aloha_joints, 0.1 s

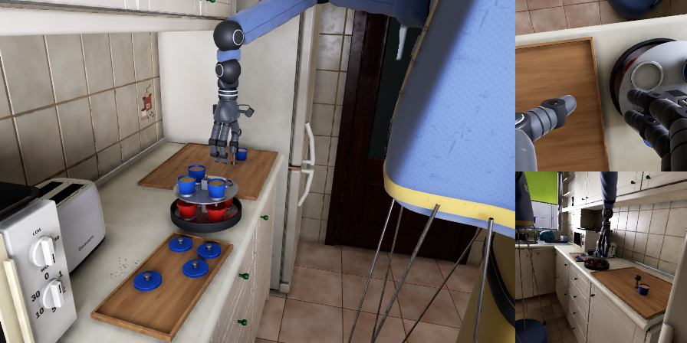R joints 104 43 -121 115 -66 0 68, 674 -246 1066, 0 1 -100, -2 100 1, 64, tips 0 -44 177, 15 42 178, -15 42 178. Torso joints 910. Base. Camera 156 759 1462, 35 -86 -38, -92 -39 4
[1.809, 0.751, -2.112, 2.006, -1.152, 0.003, 1.186, 0.42, 0.000, -0.044, 0.177, 0.015, 0.042, 0.178, -0.015, 0.042, 0.178, 0.910, 0.000, 0.000, 0.000]

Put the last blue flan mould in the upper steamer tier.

[1.827, 0.811, -2.159, 1.953, -1.135, 0.012, 0.941, 0.42, 0.000, -0.043, 0.177, 0.015, 0.042, 0.178, -0.015, 0.042, 0.178, 0.910, 0.000, 0.000, 0.000]
